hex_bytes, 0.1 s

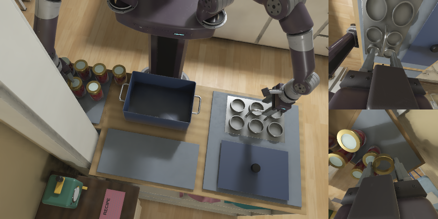R -365 945 504, 1 100 0, -69 1 -72, 59. L 456 942 417, -17 99 4, -17 1 -98, 46. Base. Camera 1080, 4 92 39, 100 -4 0

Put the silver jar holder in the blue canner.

72B7448007F87EA58F76E80080080080080080083F800800800
